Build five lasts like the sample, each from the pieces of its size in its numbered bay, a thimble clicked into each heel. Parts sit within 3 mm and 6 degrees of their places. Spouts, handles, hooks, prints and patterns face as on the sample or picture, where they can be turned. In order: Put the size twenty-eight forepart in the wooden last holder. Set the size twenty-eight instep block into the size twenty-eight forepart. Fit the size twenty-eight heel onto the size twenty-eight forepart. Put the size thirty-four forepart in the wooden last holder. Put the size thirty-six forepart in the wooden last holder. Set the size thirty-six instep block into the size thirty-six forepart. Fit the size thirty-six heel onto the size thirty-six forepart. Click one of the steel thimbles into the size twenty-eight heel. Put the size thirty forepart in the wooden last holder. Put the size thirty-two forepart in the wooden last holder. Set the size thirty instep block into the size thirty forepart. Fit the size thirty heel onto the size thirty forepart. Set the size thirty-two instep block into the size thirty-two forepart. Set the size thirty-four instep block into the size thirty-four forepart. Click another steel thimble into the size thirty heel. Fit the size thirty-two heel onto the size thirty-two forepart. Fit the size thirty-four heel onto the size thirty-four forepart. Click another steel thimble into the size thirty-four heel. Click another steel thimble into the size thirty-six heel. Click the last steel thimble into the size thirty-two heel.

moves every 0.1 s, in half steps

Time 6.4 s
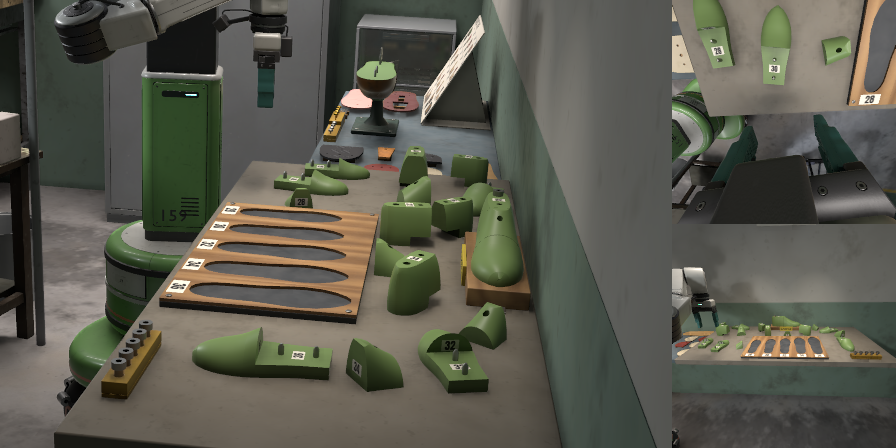C518 R472599741500600500505500400072e391569732

B532464535
B535461537
B537459540
B538457542
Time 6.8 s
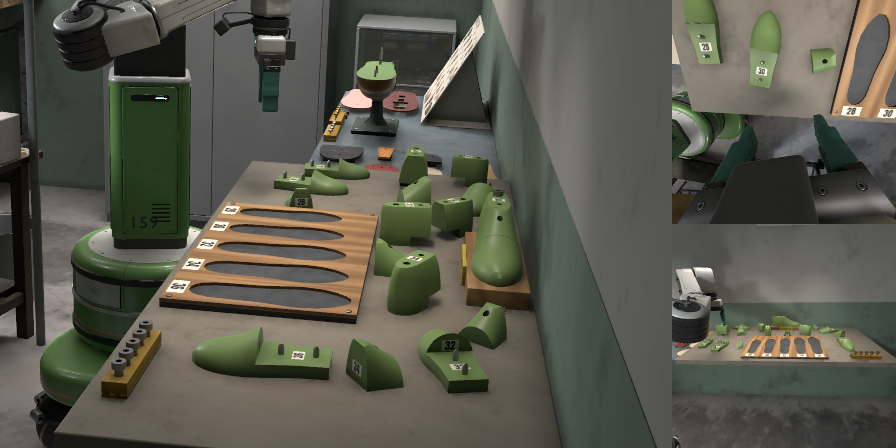C518 R474599733500600500517500401072e395569714

B540455543
B541454544
B542454545
B542454545
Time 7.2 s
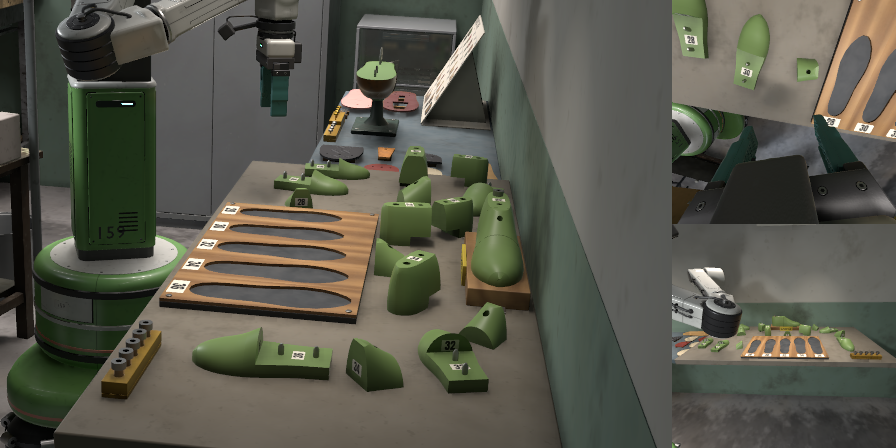C518 R477599723500600500530500405072e401569694

B542453545
B541453545
B540455544
B539457542
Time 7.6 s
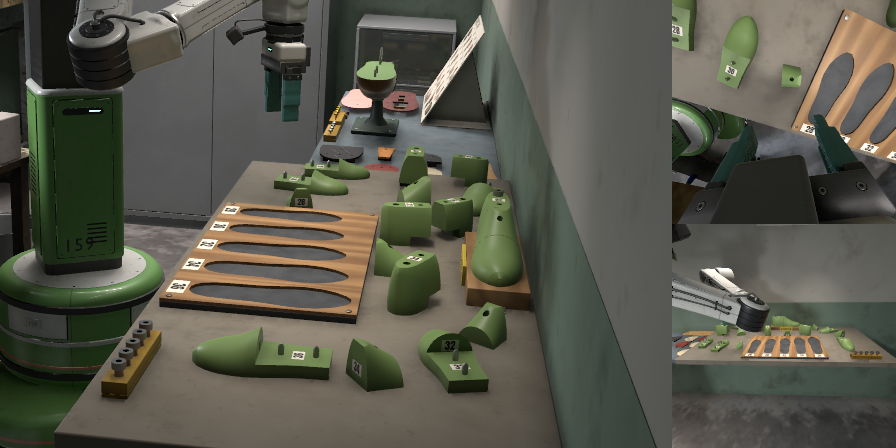C518 R481599714500600500543500410072e410569674

B537458540
B535460538
B533463536
B530466533
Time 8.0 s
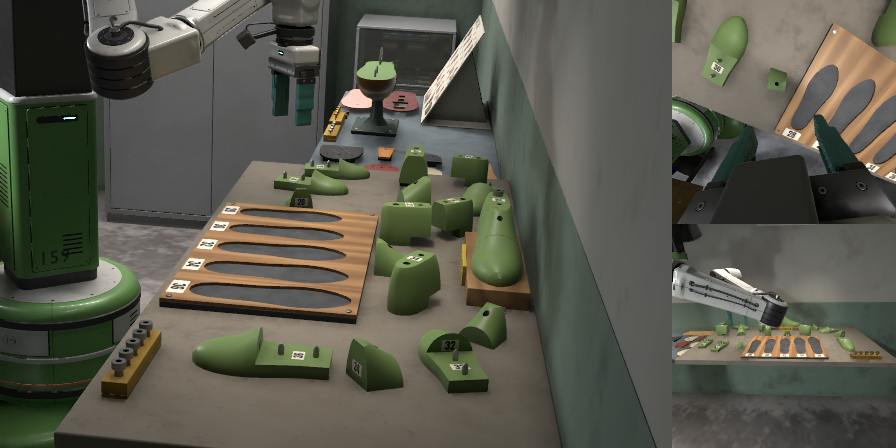C518 R486599707500600500553500415072e420569659

B527470529
B523473525
B520477522
B516481519
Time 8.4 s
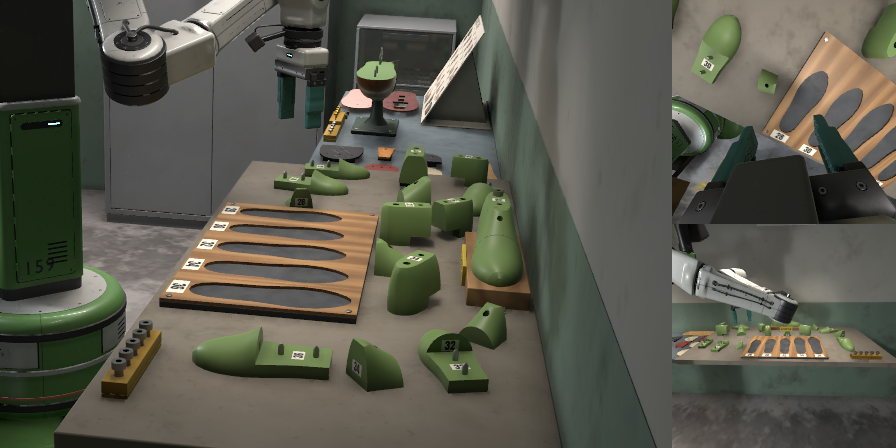C518 R489599702500600500559500419072e428569649

B512485514
B509490509
B505494505
hold
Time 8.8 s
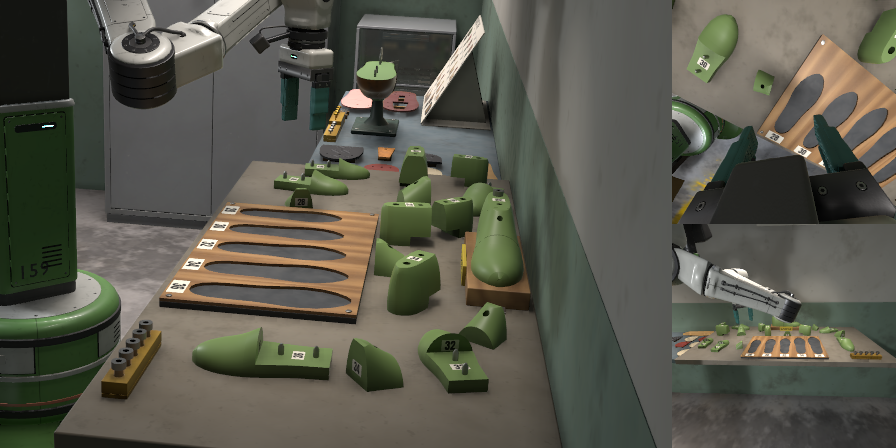C518 R491600701500600500561500421072e431569645

hold
hold
hold
hold
hold
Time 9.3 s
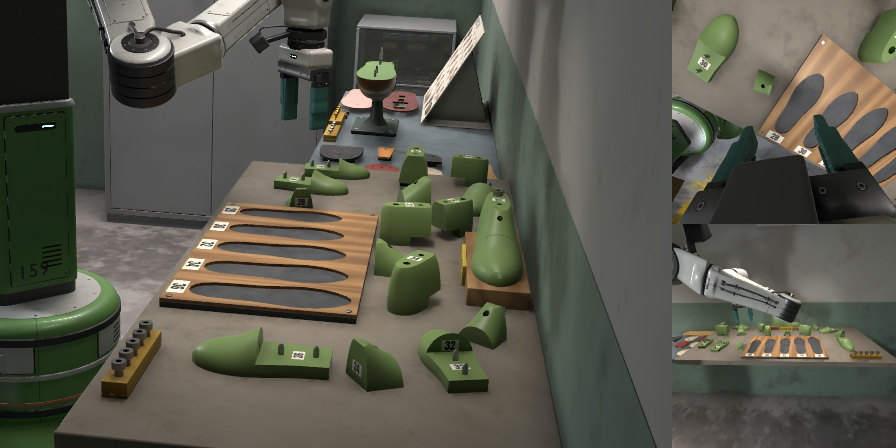C518 R491599701500600500561500421072e431569645

R500508504504502498500
R503520510510502495500
R504534516517504490500
R508542521525508486500
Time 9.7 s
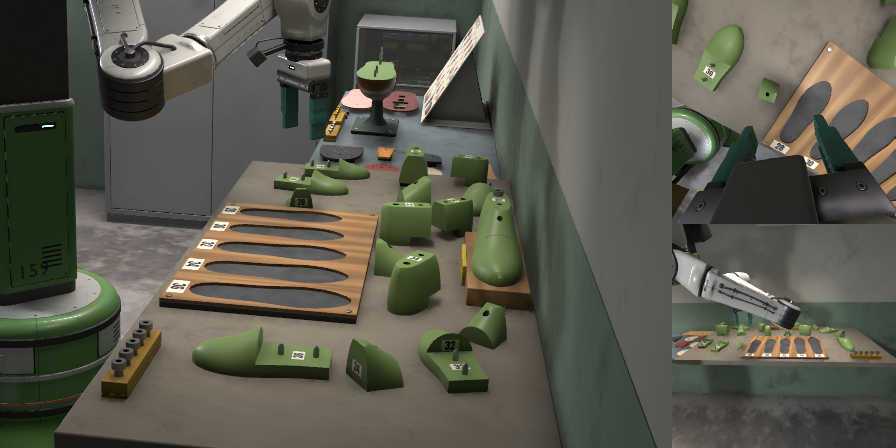C518 R491605703505599510559505419072e427574646

R513546529528510481500
R520544536530510475500
R526538542531510469500
R532526541531512465500
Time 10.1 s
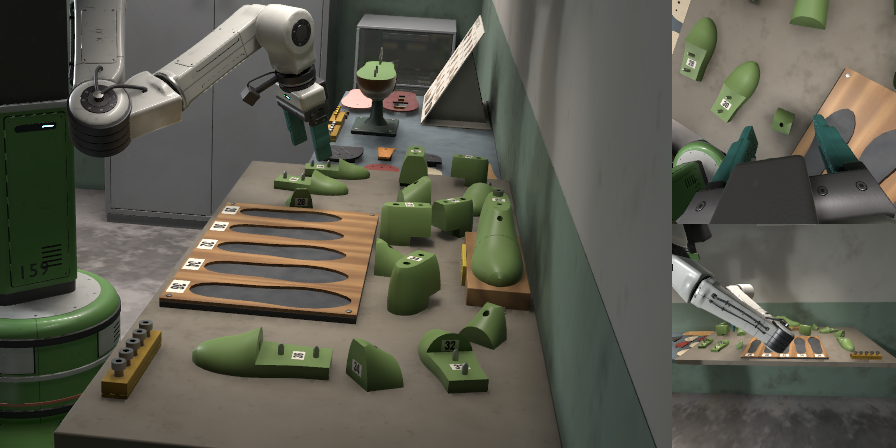C518 R496614711525592531555513417072e413591654

R536512541528512461500
R540496536524512461500
R539486530521512464500
R534482523515510468500
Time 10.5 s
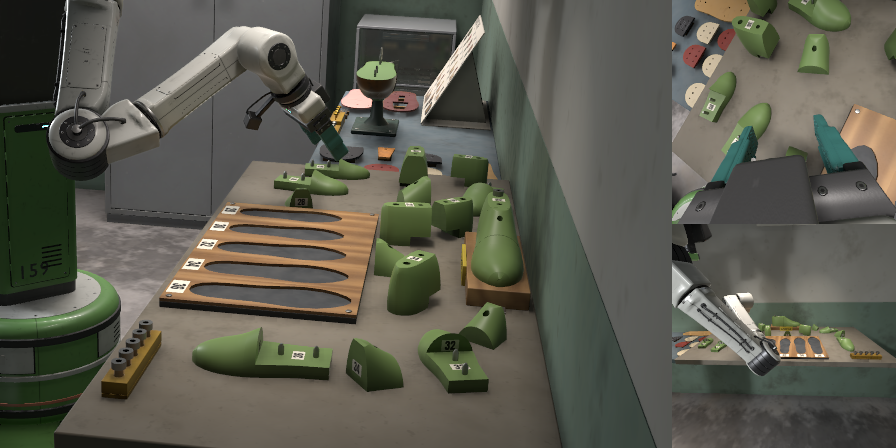C518 R504613718551575542551513415072e402605667

R528480515511508473500
R519484508506506481500e485526536
R508492503
hold
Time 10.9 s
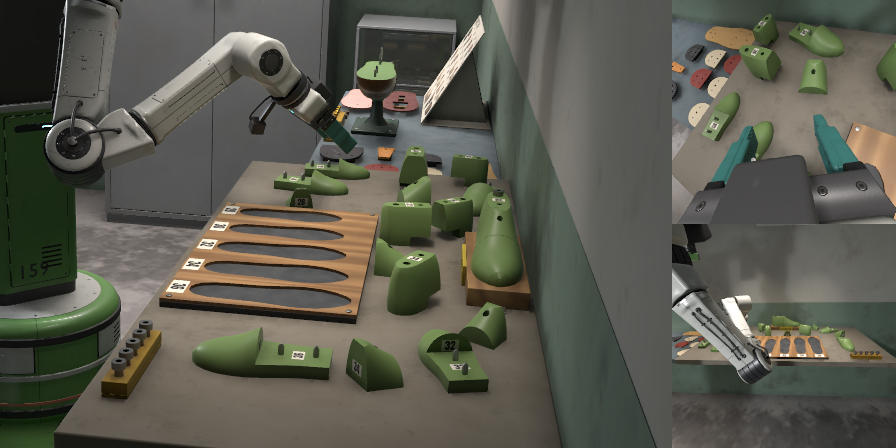C518 R508610720561567543549511414072e399610674

R500500500502500500500
hold
R500500500500500500500
Re502510516
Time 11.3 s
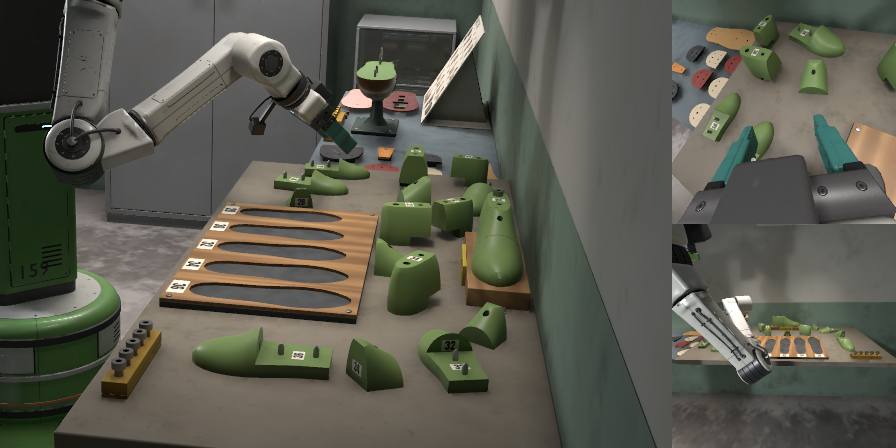C518 R508610720561567543549511414072e399610674

Re504526542
Re508534562
Re511536567
Re515534569
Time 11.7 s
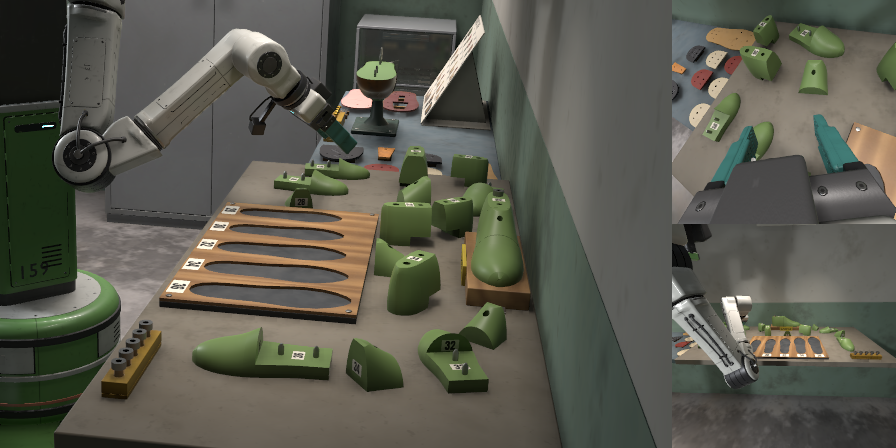C518 R508610720561567543549511414072e400617686

Re517530569
Re519526571
Re521524572
Re523520570
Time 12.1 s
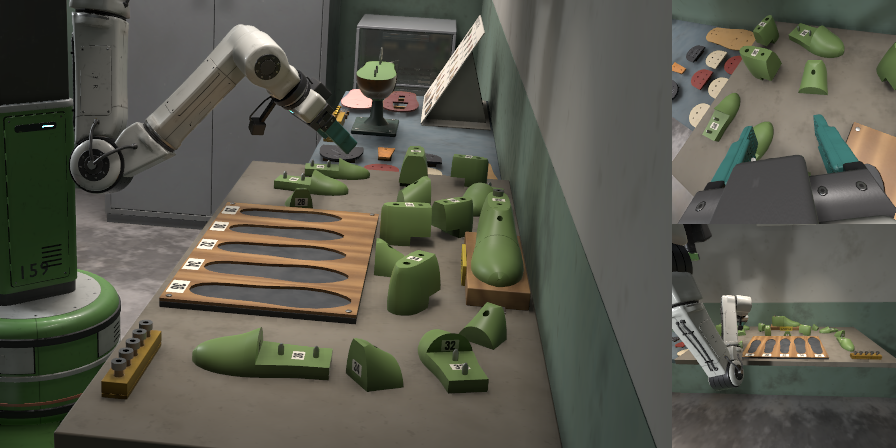C518 R508610720561567543549511414072e404622701

hold
Re506504518
hold
hold
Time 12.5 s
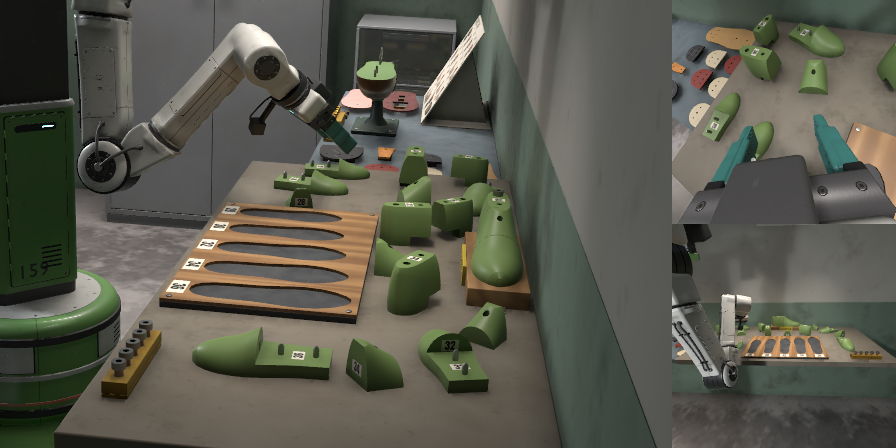C518 R508610720561567543549511414072e406624707

R497500508500500502500
R485502550505500510500
R473506591508500517500
R474508603510500521500
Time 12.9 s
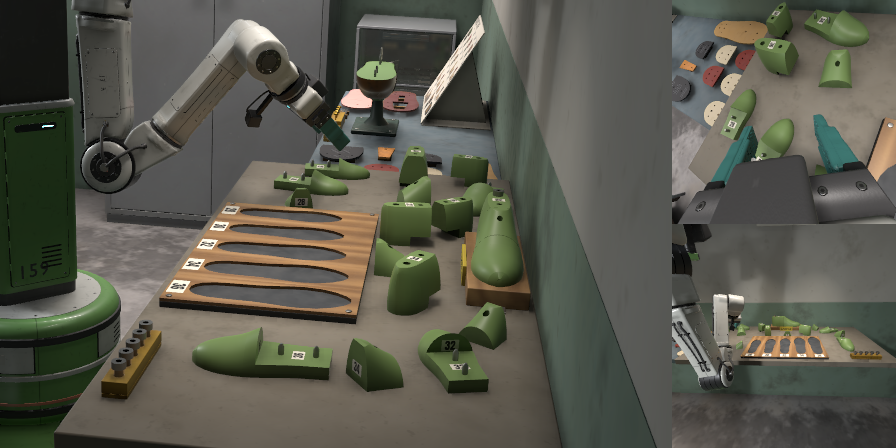C518 R504611733555570546548519414072e406624711

R481506592510500523500
R492506581508502521500
R501506570506504522500
R508504558506506520500
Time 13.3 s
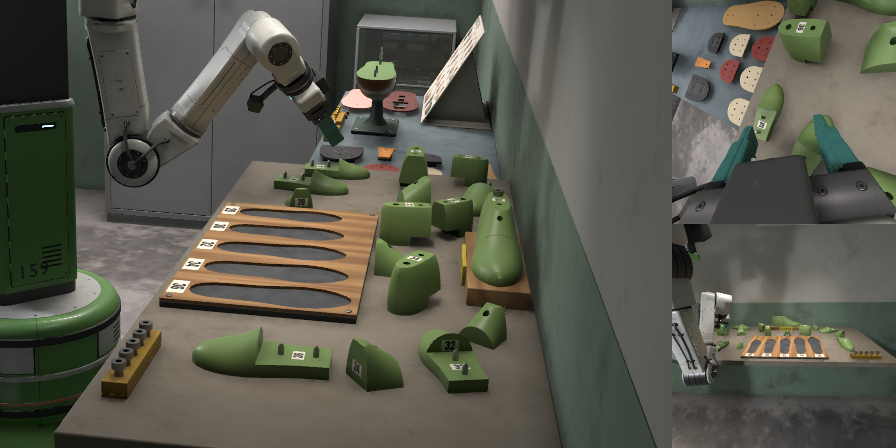C518 R503612749544575549542531415072e413625729

R513502551506508520500e544484602
R518502536504508518500e537488547
R521500528501506514500e533494505
R518500520499506512500e528498479
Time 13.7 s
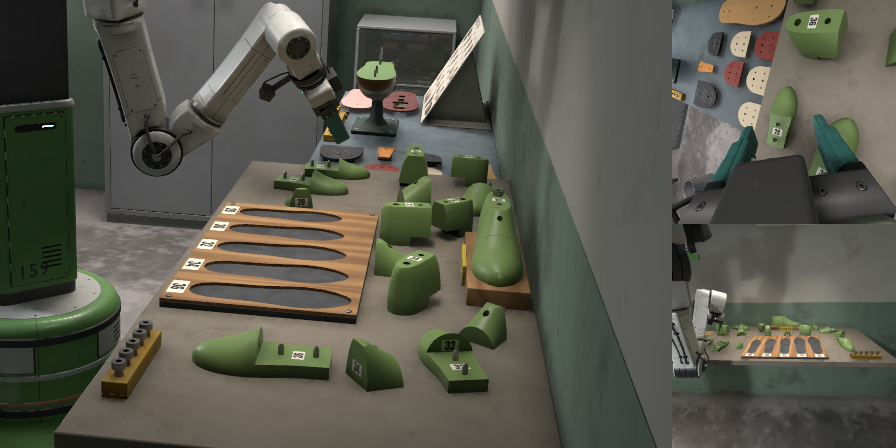C518 R506613757538579548533537413072e421623742

R518502516499508512500e523500472
R517502514501506510500e523498470
R515502513499506510500e523498470
R515500511497506510500e525496469
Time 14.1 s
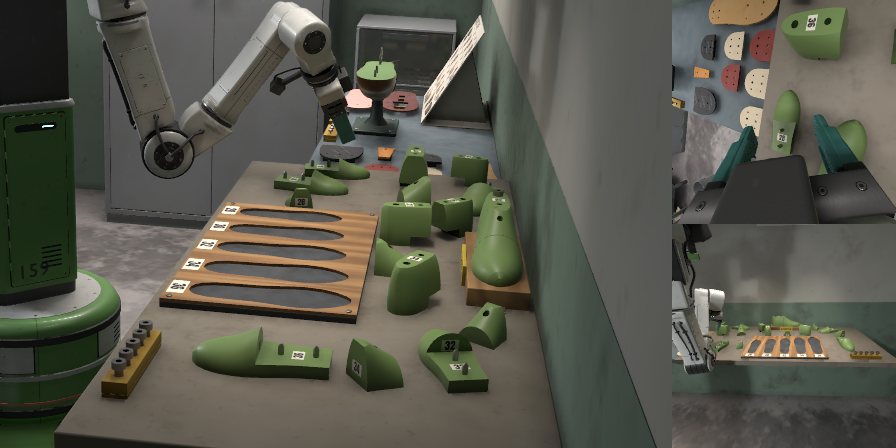C518 R510613759534582546525539411072e427622736

R515500511497506508500e525496467
R515502509497506508500e525496465
R515502509497506510500e531494463
R515502509495506511500e534490457
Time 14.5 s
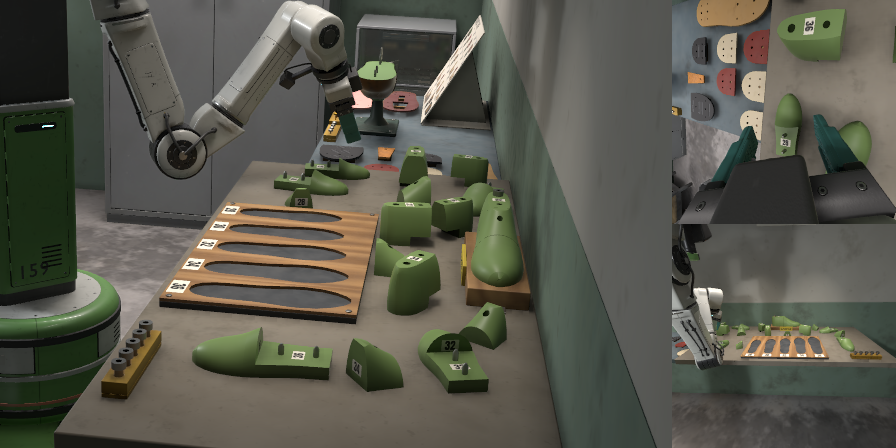C518 R513614761529586542518538409072e433621729

R513504507493506511500e535486450
R511504507489508513500e543480442
R509508509485510515500e552472433
R503510512482508518500e559462424
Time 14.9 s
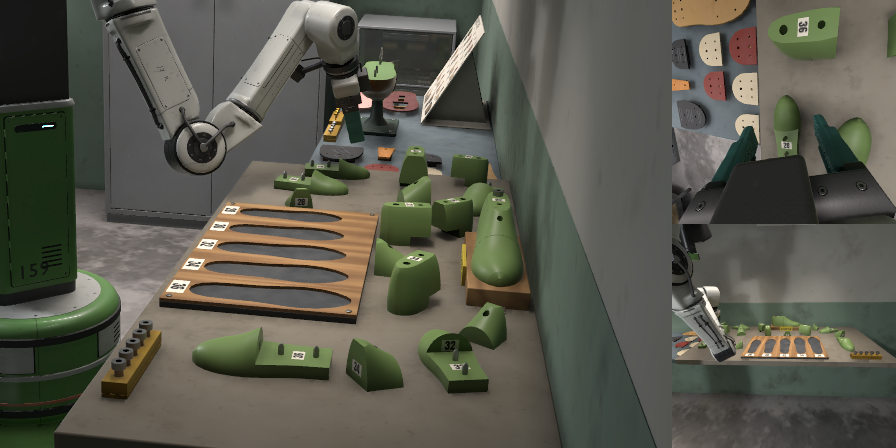C518 R516615763523592532508530405072e442617717

R495514515480508520500e565452423
R484514520478506520500e570442429
R474516525476506520500e575432441
R463518530472506523500e578424458
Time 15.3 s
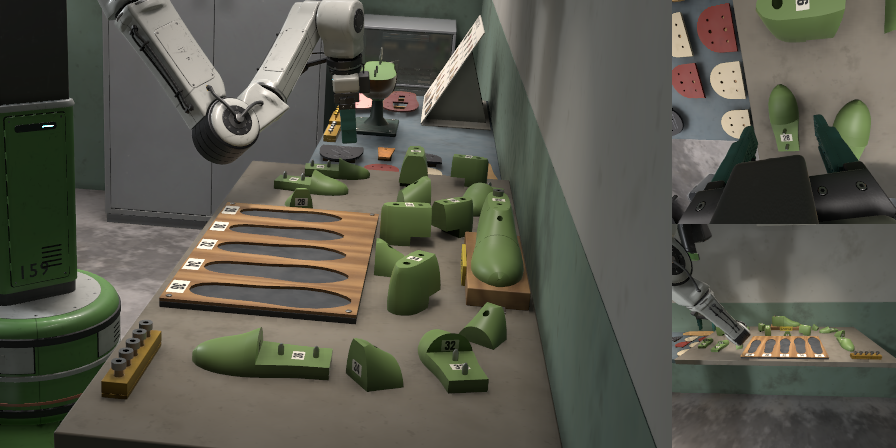C518 R512619767510599513500513401072e457604702

R451522533470504523500e582418478
R460530526477502516500e561434484
R483544512e532456479
R496538502498500502500e510478481
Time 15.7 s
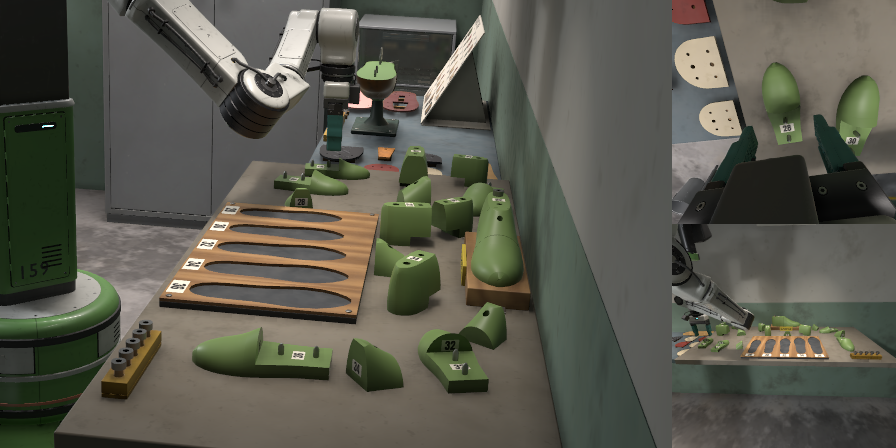C518 R506627771501600499497499400072e470591697

Re503492490
hold
hold
hold
hold
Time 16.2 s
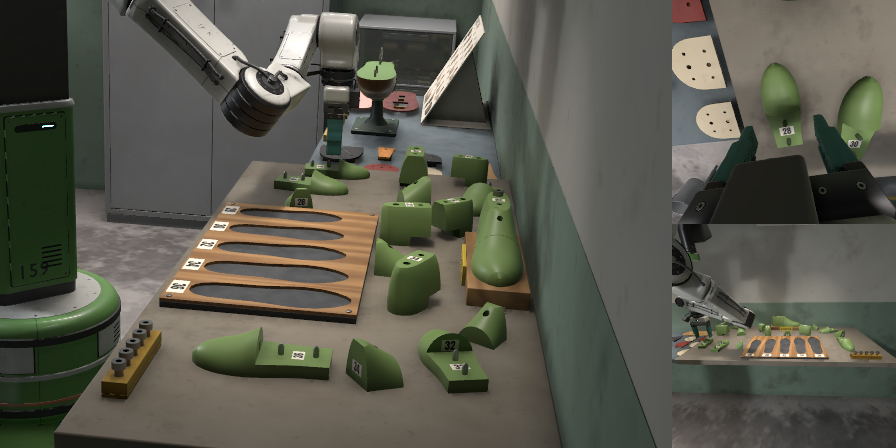C518 R506627771500600499497499400072e470590696

R496522502e499496492
R494546503502498502500e500490484
R496552500e504484482
R500544498500500500471e507482485
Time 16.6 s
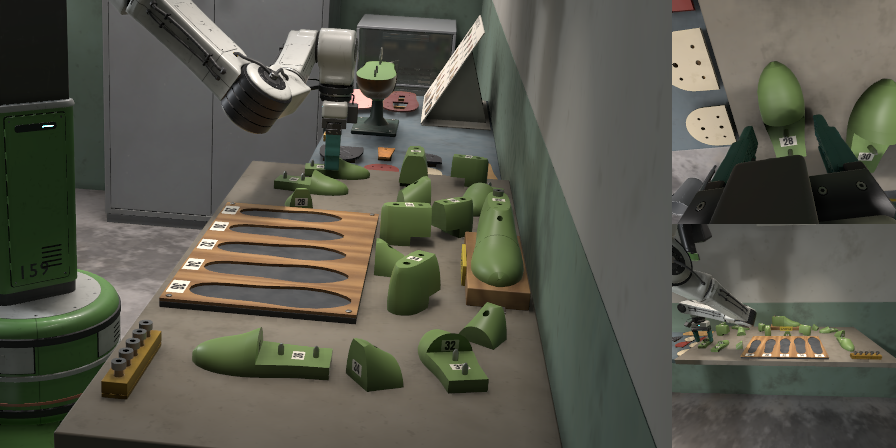C518 R505636771500600500498500400072e471588694

R500530498e503490492
R500516500
hold
R500500500
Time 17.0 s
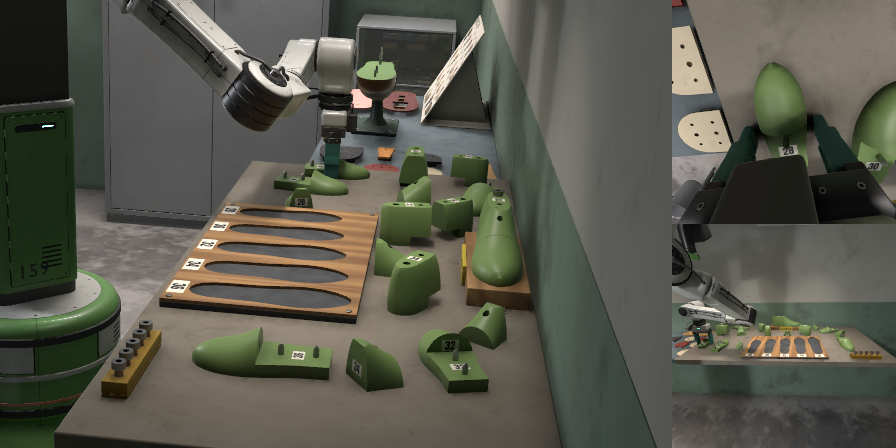C518 R505640771500600500498500400072e471587693

hold
hold
hold
hold
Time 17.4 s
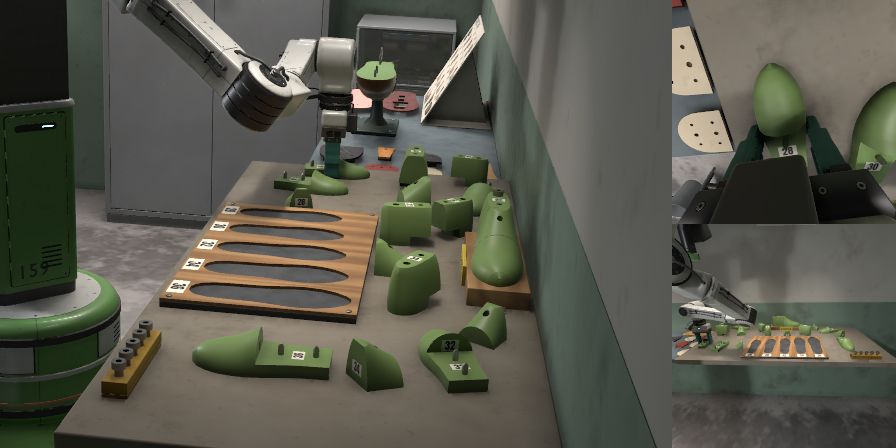C518 R505640771500600500498500400056e471587693

R500476496500500500490
R497452488500500500490e508478483
R494436462e514448454
R490432437500502500500e509424427
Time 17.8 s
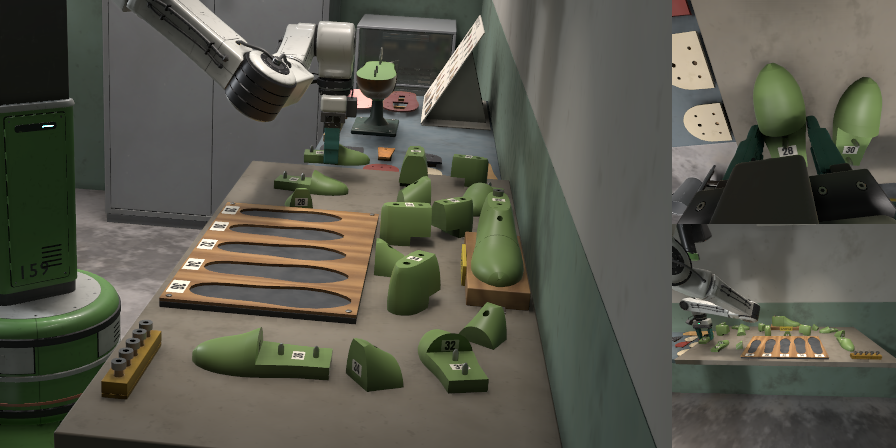C518 R504630766500600500498500400055e473581688

R484442413500504500500e489426411
R480460399e463452409
R479478391500504502500e439478409
R479488387e427486415
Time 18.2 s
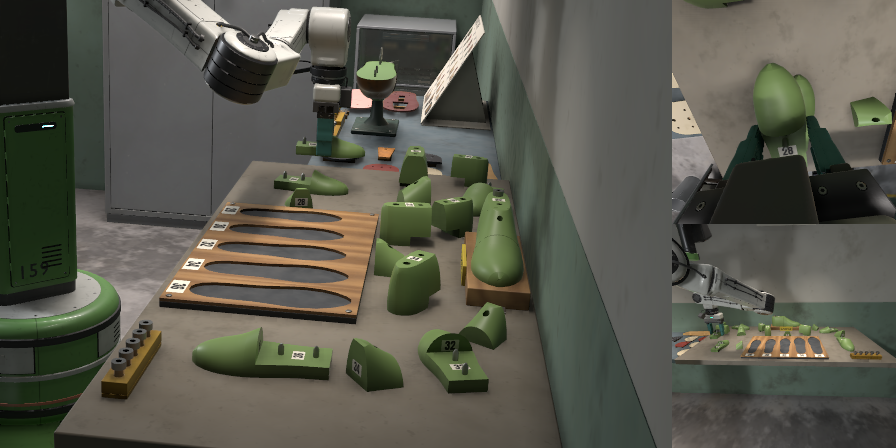C518 R500622744500600501495501400055e466571669

R479494387500504500500e420486419
R479500389e416484426
R481502389498502500500
R481504389498504500500
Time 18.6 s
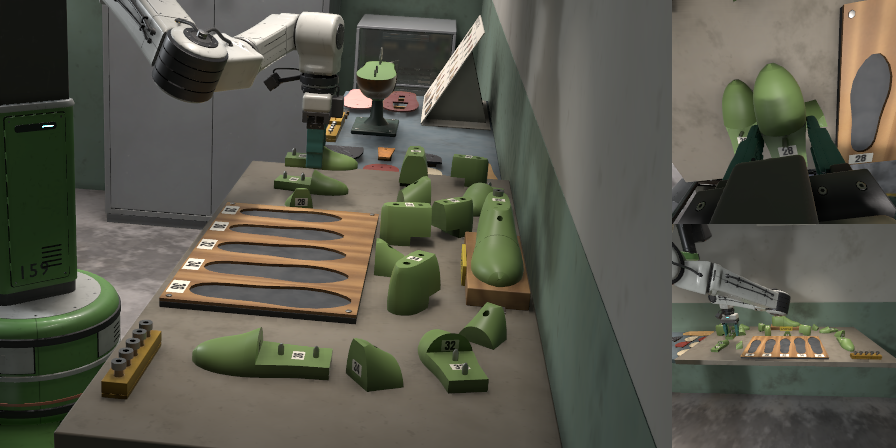C518 R496622720500600500493500400055e448568652

R479506391
R479510391500502500500
R482518393500504500500e414482462
R482526401
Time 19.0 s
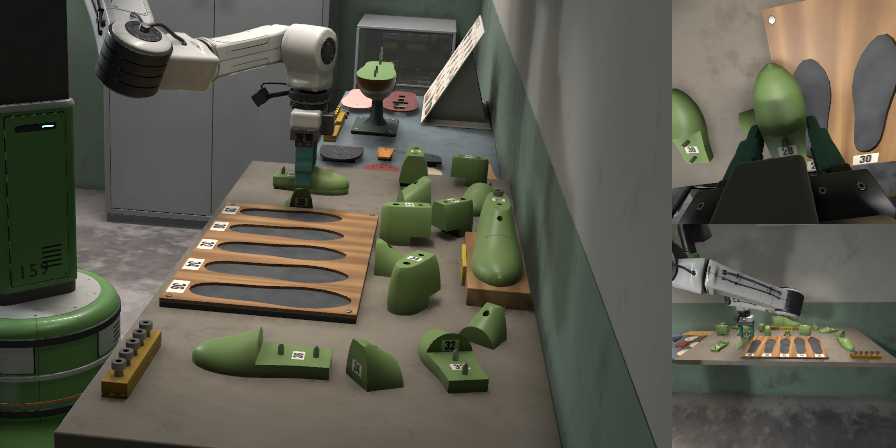C518 R492626697500600501491501400055e428565642

R487536425
R492540455
R496526480
hold
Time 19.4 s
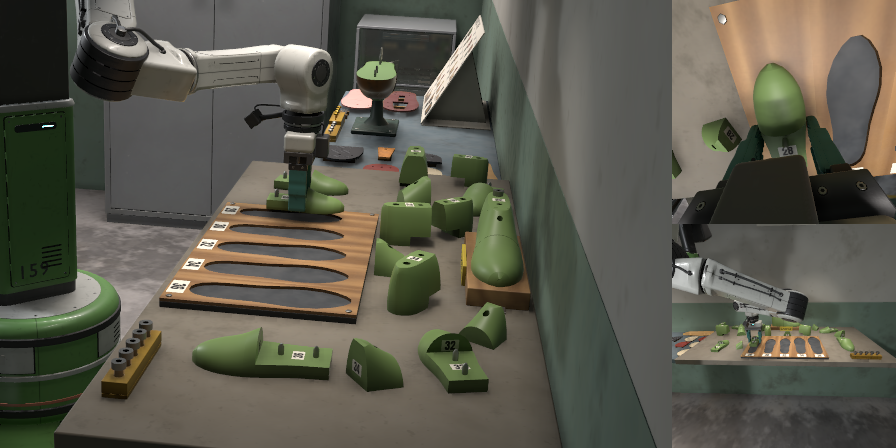C518 R491632689500600500491500400055e420566641

hold
R500498500
hold
R496500502498502500500
R492504505
R492508505
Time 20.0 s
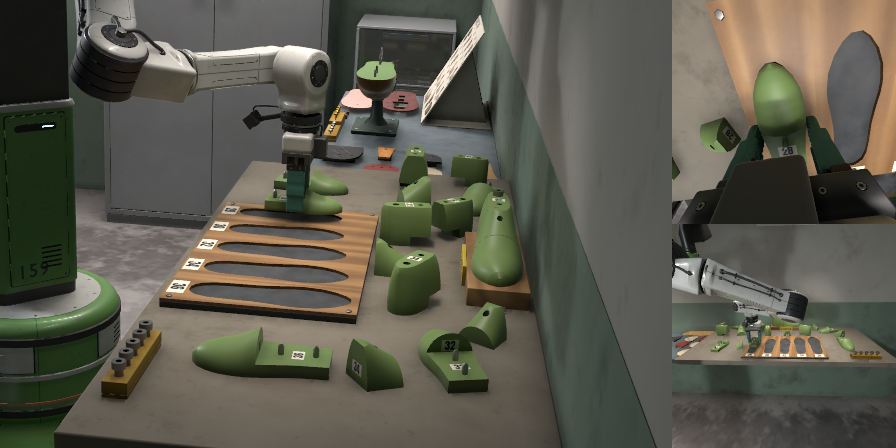C518 R490633689500600499490499401055e420567641

R496512502
R500514502
R500514502
R500510500
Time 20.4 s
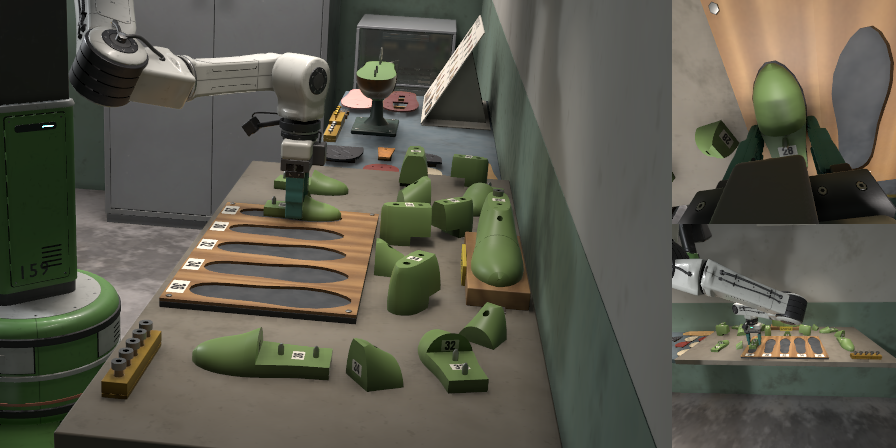C518 R490636689500600500490500401055e419568642

R500508500
R500504500
hold
hold
R500500500500500498510
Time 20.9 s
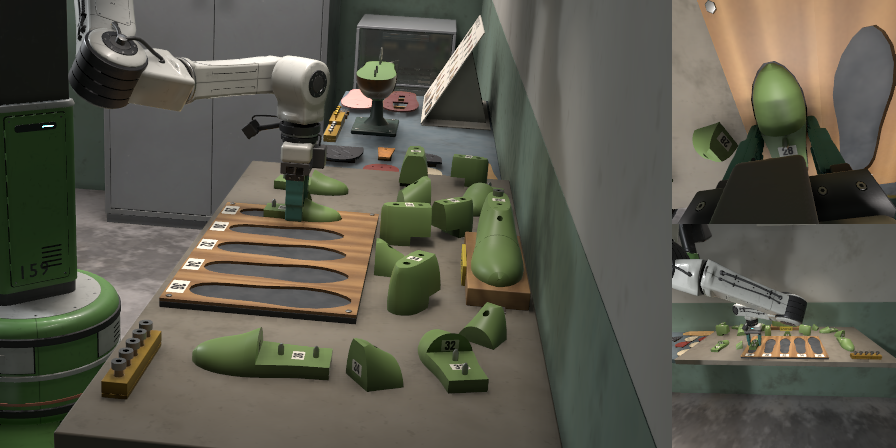C518 R490637689500600500490500401055e419569642

R500500500500500498509
R500500500500500500500
hold
hold
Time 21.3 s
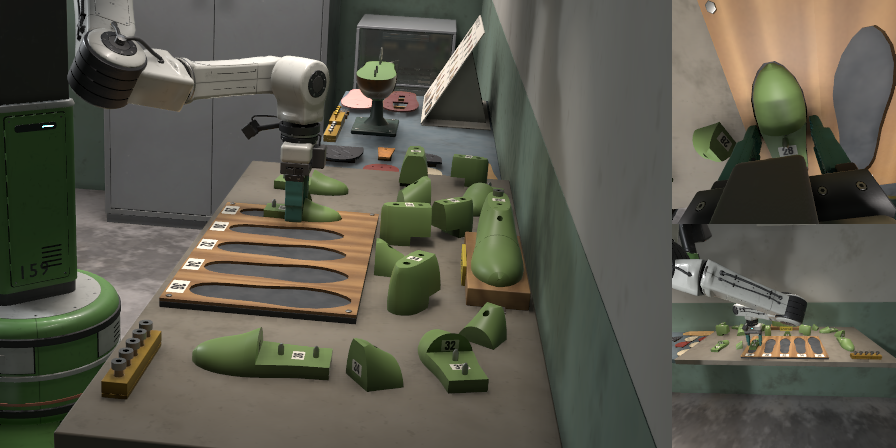C518 R490637689500600500490500401064e419569642

hold
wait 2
R500476502
R500452504500494500500
R499436510500472500500e515452485
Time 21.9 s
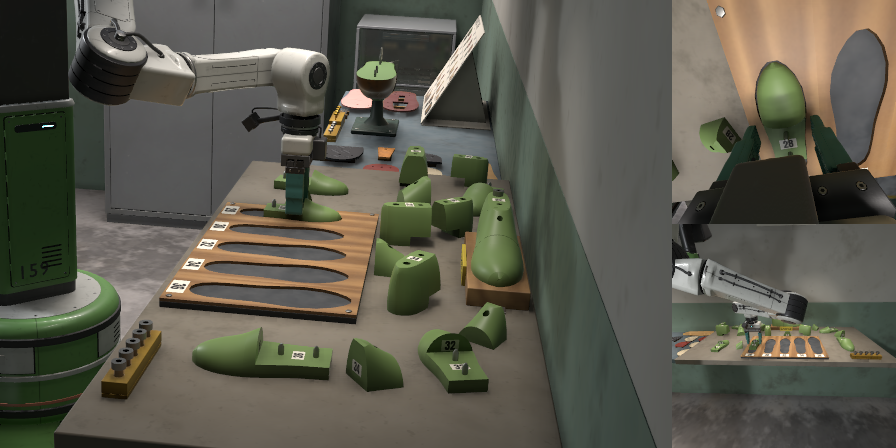C518 R490632690500600500491500400064e419567641

R500434522500450500500
R503450530500434500500
R503474532500426502500
R501492532500424502500
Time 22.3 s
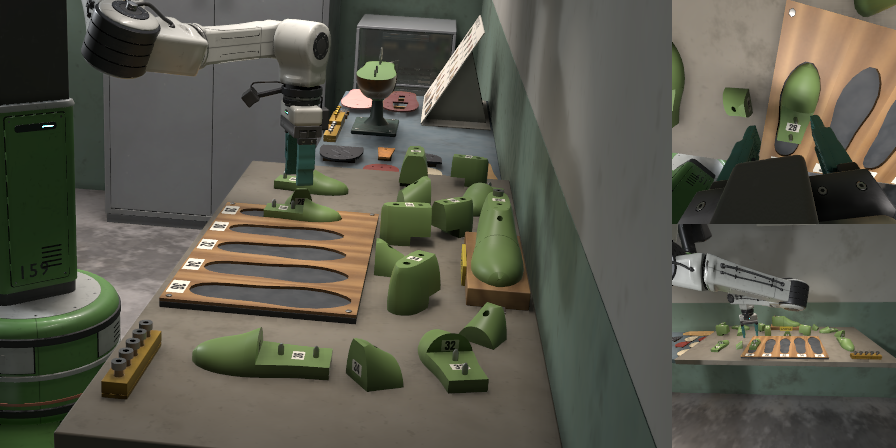C518 R490622695500600500536500407064e425557639

R501500532500422500500e532470501
R501506534500422500500
R503508532500424500500
R501510534500424500500
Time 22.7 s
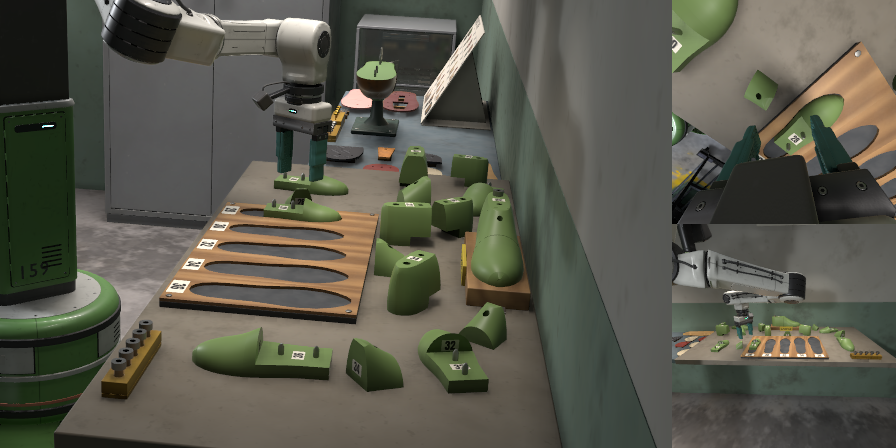C518 R490623702500600500581500441064e433552640

R501510532500422500500
R503512532500424500500
R503512530500428500500e535482511
R501508526500438500500e529484509
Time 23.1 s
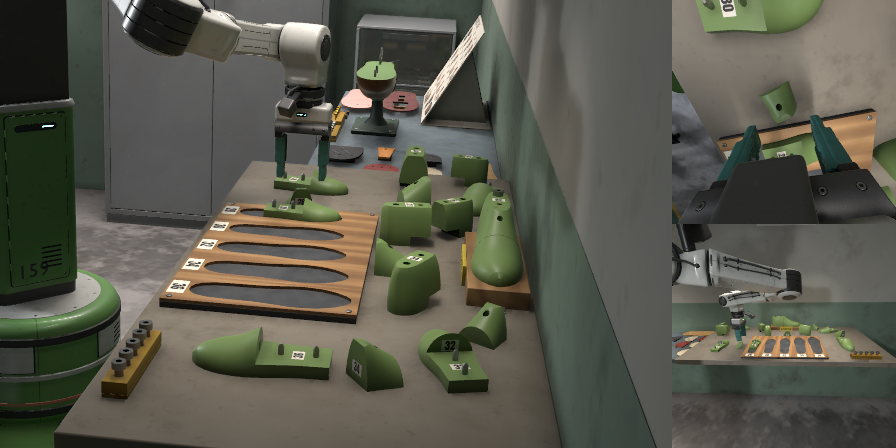C518 R491626709500600500600500493064e440549642

R500506520500454500500e523486508
R501504512502474500500
hold
R500500500500500500500
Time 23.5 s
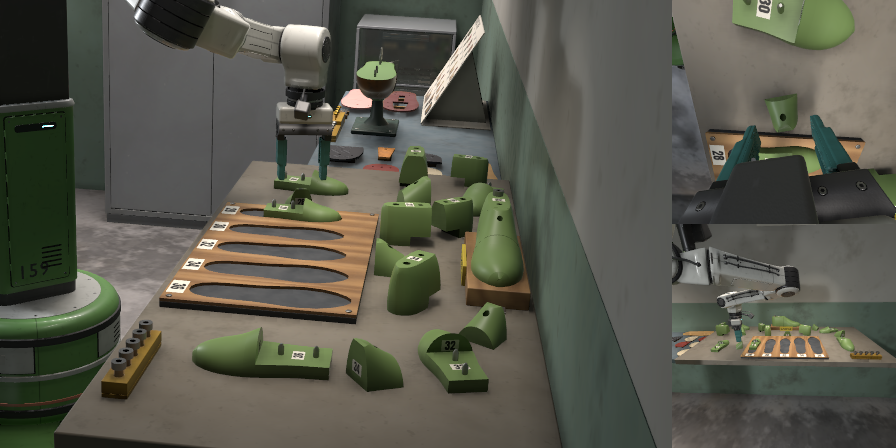C518 R491627712500600500599500516064e443547643

hold
R500504500
R498528500
R498552500
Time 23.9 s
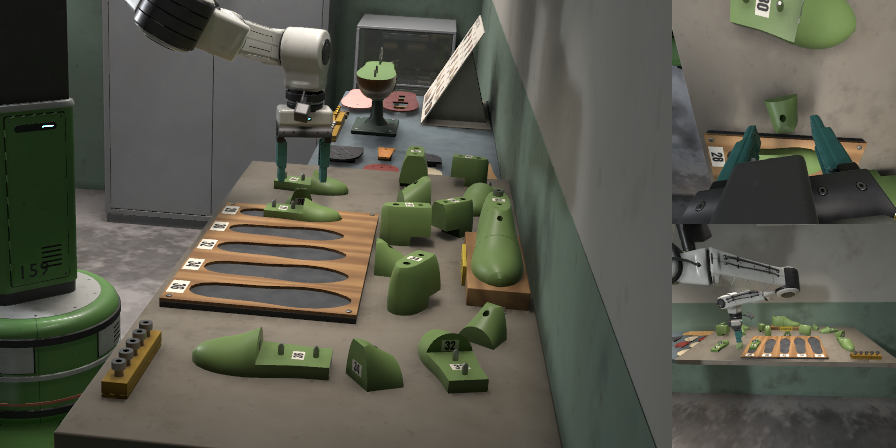C518 R491629712500600500599500515064e443548644

R498558502
R500548500500500500471
R500530500
R500514500
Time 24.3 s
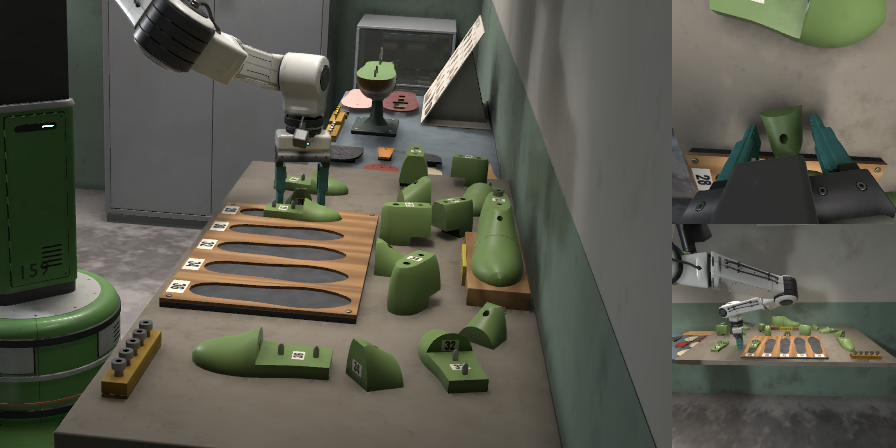C518 R491639712500600500599500515062e443555645

R500504500
R500502500
hold
hold
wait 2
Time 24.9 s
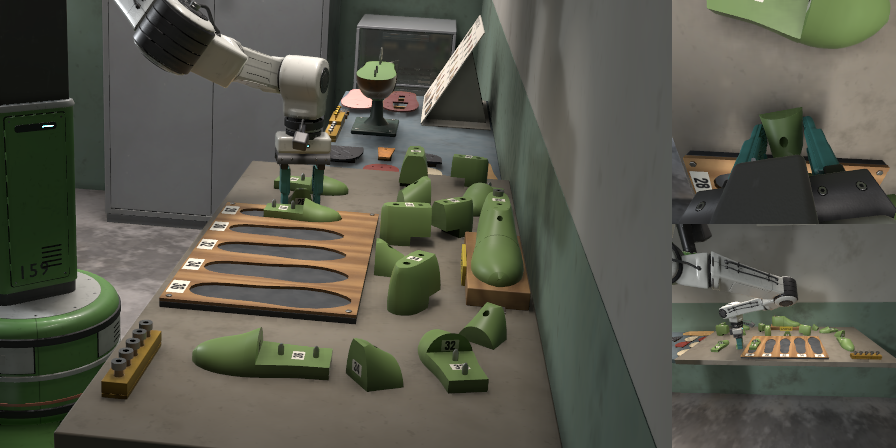C518 R491640712500600500599500515047e443556645

R500478498500504500500
R497454494500512500500
R497438486500534500500
R494436476500558500500e472476483
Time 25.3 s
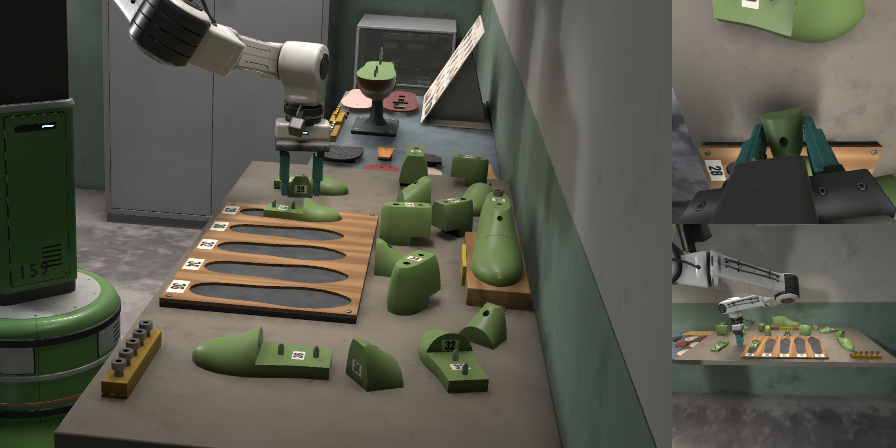C518 R491632710500600500600500503047e441552643

R493446471500570500500
R493464471500574500500
R493478469500576500500
R493486469500576500500
